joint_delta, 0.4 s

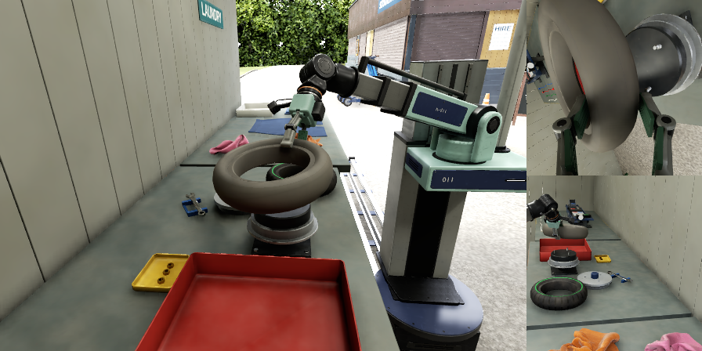R joints 64 107 68 68 28 -74 50, 447 -568 229, 64 -26 -73, -67 29 -68, 59. Torso joints 528. Base. Camera 1134 -547 429, -93 -12 -36, -12 99 -3

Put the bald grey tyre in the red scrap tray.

R381483531531359541690490 B500500500
